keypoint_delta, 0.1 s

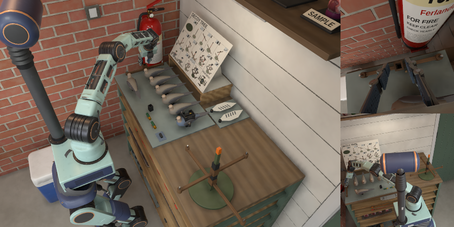R -163 1015 1446, -21 88 43, 90 0 44, 45. Base. Camera 1092, 0 72 70, 100 0 0

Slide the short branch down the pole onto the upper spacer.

R500522501501500500501500500
